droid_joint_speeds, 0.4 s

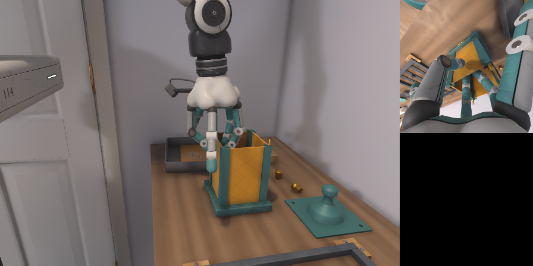R joints -2 25 126 -1 23 4, 503 14 136, 11 0 -99, 99 -2 11, 21, tips 0 -18 146, 112 -36 130, 11 15 147, -11 15 147, -111 -36 131. Torso joints 768. Base. Camera 369 -463 342, 19 92 -34, 98 -19 1

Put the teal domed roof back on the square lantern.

[0.01, -0.19, -0.07, 0.06, 0.32, -0.08, 0.87, 0.000, 0.000, 0.000, 0.000, 0.000, 0.000, 0.000, 0.000, 0.000, 0.000, 0.000, 0.000, -0.001, -0.002, -0.001, 0.000, 0.000, 0.000, 0.000]
